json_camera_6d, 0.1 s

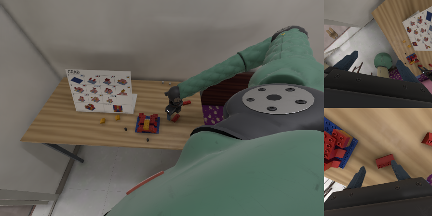R 74 46 905, -1 58 81, 70 -58 42, 73. L -675 -65 332, 0 58 82, 78 -51 37, 110. Head -39 54. Camera 1551, 0 -58 -82
{"right": {"position": [0.074, 0.046, 0.905], "rotation": [-0.717, -0.569, 0.402, 0.697, -0.581, 0.420], "gripper": 0.073}, "left": {"position": [-0.675, -0.065, 0.332], "rotation": [-0.631, -0.634, 0.447, 0.776, -0.512, 0.368], "gripper": 0.110}, "head": [-0.683, 0.949]}

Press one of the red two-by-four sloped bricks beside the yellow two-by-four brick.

{"right": {"position": [0.095, 0.046, 0.920], "rotation": [-0.787, -0.505, 0.354, 0.617, -0.640, 0.457], "gripper": 0.073}, "left": {"position": [-0.675, -0.065, 0.332], "rotation": [-0.631, -0.634, 0.447, 0.776, -0.512, 0.368], "gripper": 0.110}, "head": [-0.681, 0.949]}
